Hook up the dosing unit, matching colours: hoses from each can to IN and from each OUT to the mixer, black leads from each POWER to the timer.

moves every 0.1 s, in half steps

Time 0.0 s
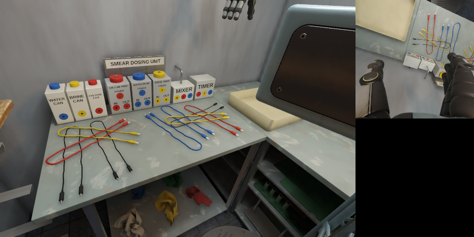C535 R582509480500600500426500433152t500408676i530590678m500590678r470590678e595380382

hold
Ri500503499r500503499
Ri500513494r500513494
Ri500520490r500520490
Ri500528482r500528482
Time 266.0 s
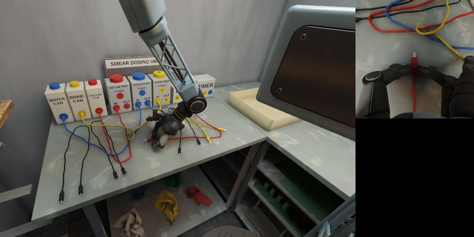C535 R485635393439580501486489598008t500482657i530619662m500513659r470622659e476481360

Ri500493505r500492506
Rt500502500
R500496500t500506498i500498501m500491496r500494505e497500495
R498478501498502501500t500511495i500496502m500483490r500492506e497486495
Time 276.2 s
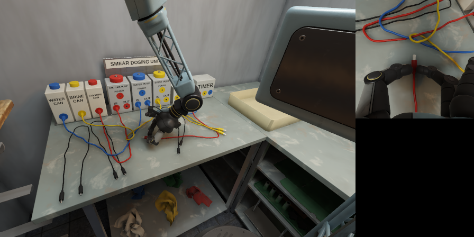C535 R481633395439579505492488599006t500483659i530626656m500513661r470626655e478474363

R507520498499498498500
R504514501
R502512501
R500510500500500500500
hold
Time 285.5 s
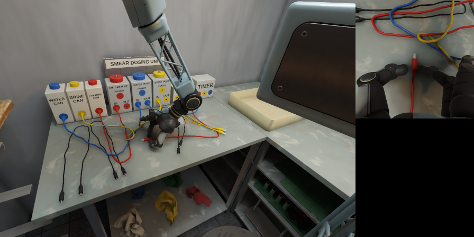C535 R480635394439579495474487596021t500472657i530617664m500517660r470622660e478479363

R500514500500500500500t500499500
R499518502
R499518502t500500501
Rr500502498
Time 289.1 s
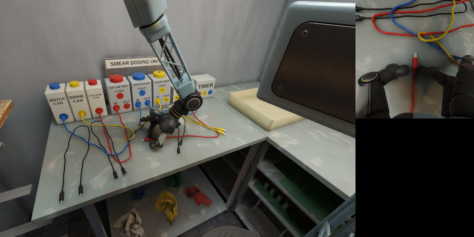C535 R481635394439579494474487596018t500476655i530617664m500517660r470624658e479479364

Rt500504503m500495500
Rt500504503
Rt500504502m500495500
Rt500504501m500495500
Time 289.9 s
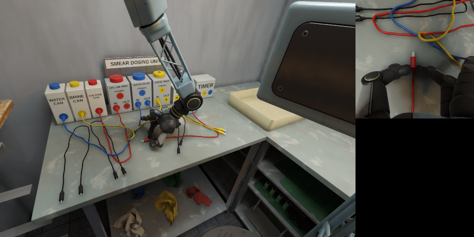C535 R481635393439579494474487596008t500480657i530622659m500511661r470624658e479479364

Rt500503500i500495504m500495497r500493506
Ri500497502r500492506
Ri500499500r500492506
Ri500501499r500492506
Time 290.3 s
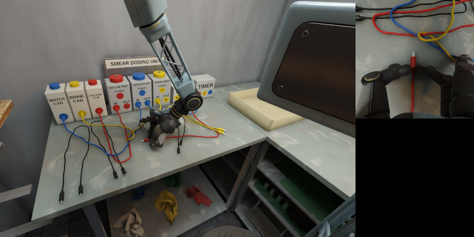C535 R481635394439579495474487596007t500480657i530611668m500511660r470618663e478479364

R498504499t500504499m500494497r500492506
R498490499t500508497m500488493e499494498
R498474501498502501500t500512494i500503498m500481488r500492506e497480497
R491462504499508504500t500513493i500501499m500479487r500492505e499466498
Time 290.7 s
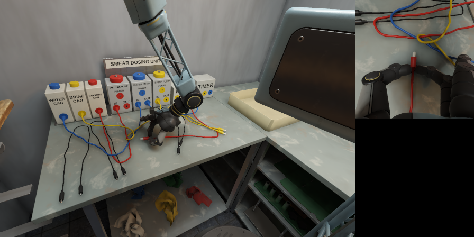C535 R481631394439579496476487596007t500480658i530610669m500510660r470610668e478477363

R485458510500516508500t500511494i500499500m500484491r500492505e501462502
R474468517500528513500t500508496i500497502m500489495r500493504e507472510
R462478524500538515500t500507496i500494504m500490495r500493504e506480508
R454486530502546513500t500508496i500493504m500489494
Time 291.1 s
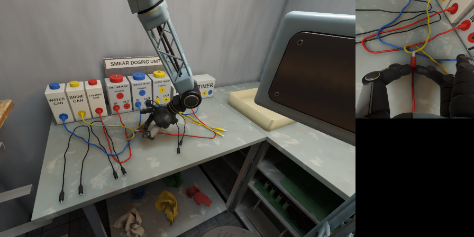C535 R474625399433573511500485599007t500480658i530607671m500511661r470602673e479470364

R448486537505552512500i500497502r500495502
R448490541504554507500t500509495i500498501m500486492e490478478
R448490549505556504500t500510494i500498501m500484490r500497501
R446490555506556500500t500511494i500499501m500482489r500497501
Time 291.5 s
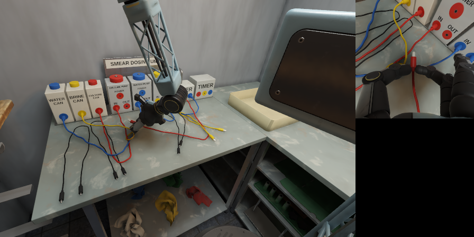C535 R463623409440569540540483590007t500481658i530603673m500511661r470597675e477465361

R452492559505556497500t500513492i500498501m500480487r500497501e480478455
R456496566502556494500t500514492i500499500m500479486e477484450
R461500570498556491500i500502498
R466504567495554488500i500500499
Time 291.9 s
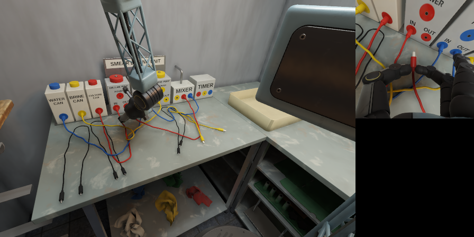C535 R455622424463571560572481567007t500481658i530603673m500511661r470595676e474461353

R470510560492550485500i500497501
R473512548489542486500i500494503
R477514535489534488500i500494503
R486512521492522491500
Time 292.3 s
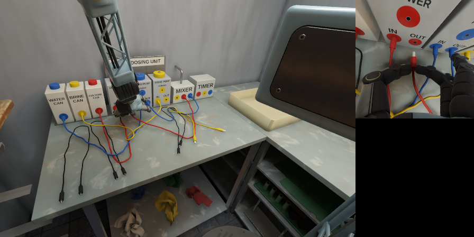C535 R450625434487578561587479545007t500481658i530597675m500511661r470595676e469466342

R491506508497512495500
R496502505i500498501
Rt500512494i500498501m500480488r500499501
R500500500500500500500t500509496i500496501m500486492r500498501
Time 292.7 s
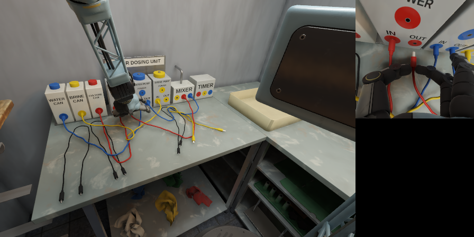C535 R449626435490579561588478543006t500481659i530595676m500511661r470594676e467470336

Rt500508496i500498501m500487493
Ri500501500m500486492r500501500
R499500504t500512493i500503499m500480487r500503499
R497500510t500513492m500478486r500502499
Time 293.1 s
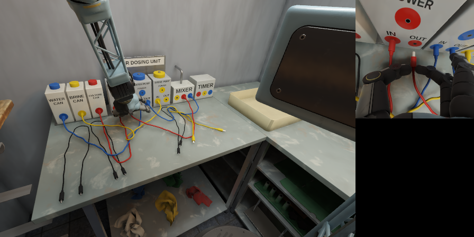C535 R449626435490579561588478543006t500481659i530595677m500511662r470595676e467470336

R497500510i500500499
R496500507t500514492r500499500
hold
hold
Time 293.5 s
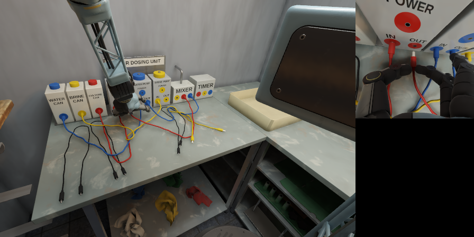C535 R448626436490579561588478543006t500481659i530594676m500511662r470594676e467471337

Rt500516490m500474481
Rt500519489m500470478
Rt500520488i500506498m500469476r500506497
Ri500517491r500519490
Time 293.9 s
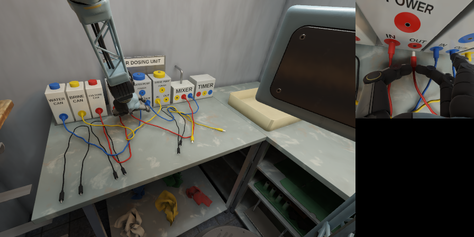C535 R449626436490579561588478543006t500482659i530598675m500511663r470597675e467471337

Ri500523486r500523486
Ri500522485r500522485
Ri500517487r500518486
Rr500512490
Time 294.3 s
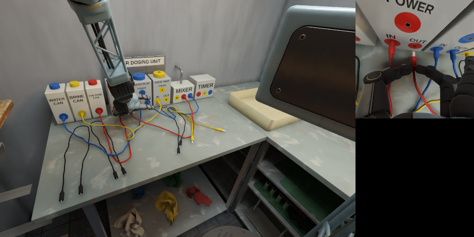C535 R448626436490579561588478543006t500482659i530623658m500511663r470623659e467471337

hold
Ri500502498
hold
hold
R498498508499504510500
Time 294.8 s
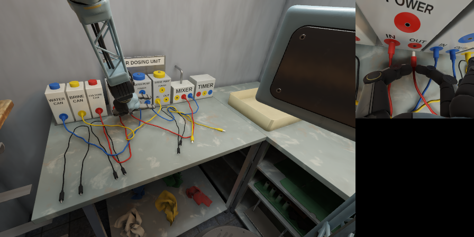C535 R448626436489579561588479543006t500482659i530626655m500511663r470626655e467471337

R496496513496506520500
R495496517497502516500
R494498513
R491500508499500502500
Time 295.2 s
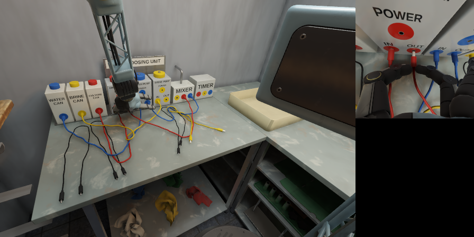C535 R447625439484578560590487541006t500482659i530626655m500511663r470626655e472466349

R495500511
R497500516
R494496519
R491498518
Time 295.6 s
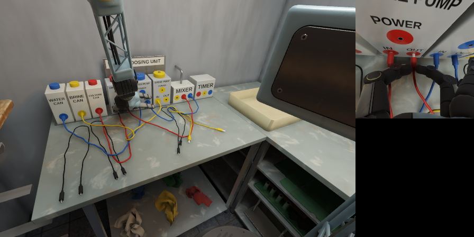C535 R447625441484579560590488541006t500482659i530626655m500511663r470626655e472467351

hold
hold
hold
hold
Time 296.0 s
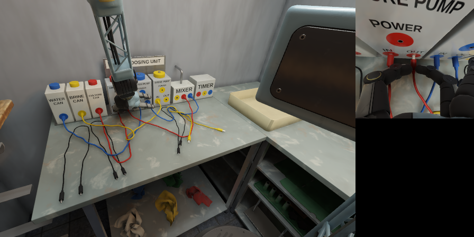C535 R446625442484578560591488541006t500482659i530626655m500511663r470626655e472467351

R499498504
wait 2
R496496505
hold
R498498506504500495500
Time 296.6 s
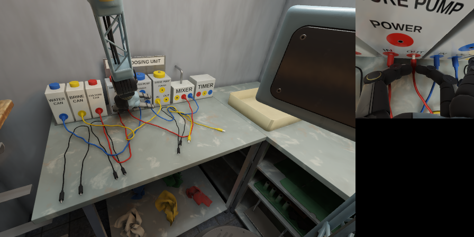C535 R446625442484579560590487541006t500482659i530626655m500511663r470626655e472467351

R498498508505500489500
R499500504506500487500
R499498504507500490500
R501500502502500501500
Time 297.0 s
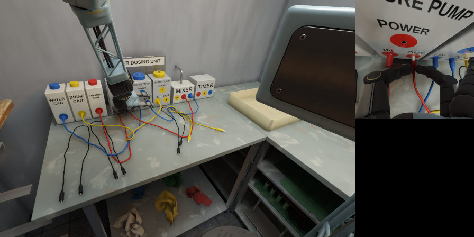C535 R446625442489577563589479541006t500482659i530626655m500511663r470626655e467474338

R499500504495502511500
R500498506491502518500e540452599
R501498502489500522500e548454606
R499498498493498517500
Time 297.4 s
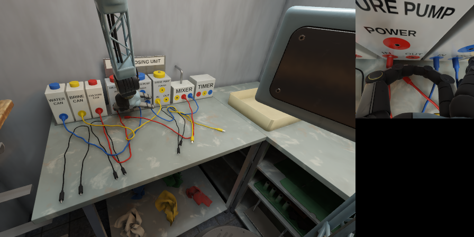C535 R446625443480579558591493540000t500487656i530626655m500503657r470626655e474466355

hold
R499502498502500492500
R500502500507500483500
R499500498510500480500
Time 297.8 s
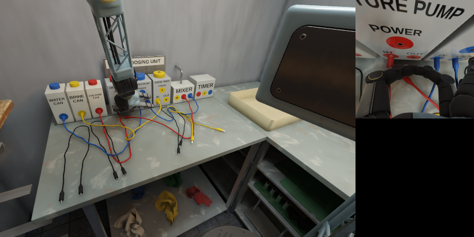C535 R446625443485578560590486541000t500487656i530626655m500503657r470626655e472468350

R500498500510500480500
R498498499508500488500
hold
R502500501498502506500
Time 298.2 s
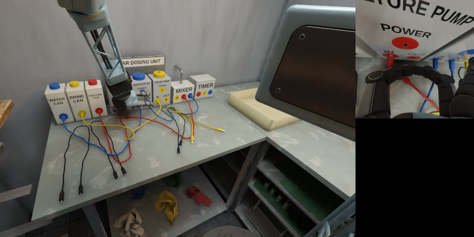C535 R445625443490577563589478541000t500487656i530626655m500503657r470626655e467476335

R504502501492502514500
R503500503490500520500e546440620
R499496504489498522500
R498496501494498515500
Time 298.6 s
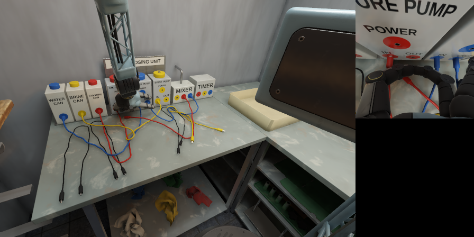C535 R446625443481579559591492541000t500487656i530626655m500503657r470626655e474466355

hold
R499502498502500494500
R501502498507500483500
R499500498510500480500
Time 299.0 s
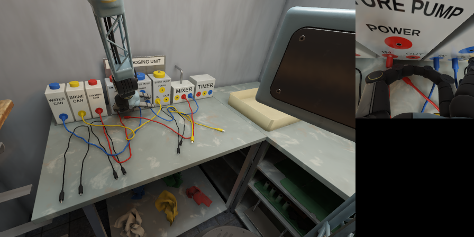C535 R446625443485578560590486541000t500487656i530626655m500503657r470626655e472468351

R496496499510500480500
R500498500505502491500
R498498501499502504500
R501498504497500510500
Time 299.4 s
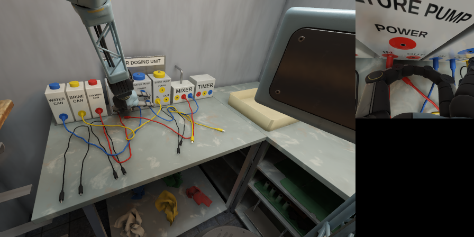C535 R445625444488578562590482540000t500487656i530626655m500503657r470626655e468473340

R501498502497498510500
hold
R498498499
hold
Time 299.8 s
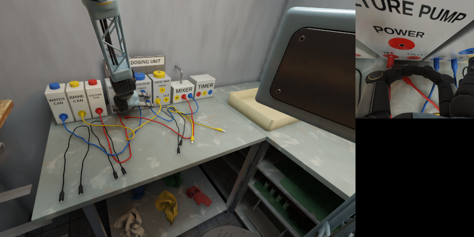C535 R445625443485578561590486541000t500487656i530626655m500503657r470626655e471469347

hold
hold
hold
R502490494t500498502i500499501m500510503r500498502
